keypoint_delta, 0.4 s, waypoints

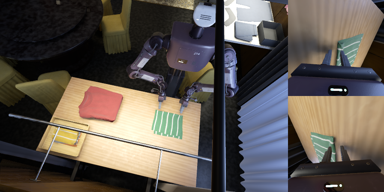R 207 1431 616, -6 77 -64, 16 64 75, 28. L 402 1431 575, -22 76 -61, -16 -65 -75, 28. Base. Camera 2265, 4 89 45, 100 -4 0

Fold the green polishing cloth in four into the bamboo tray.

R502450511500508501507521535 L501450510502508502510520537
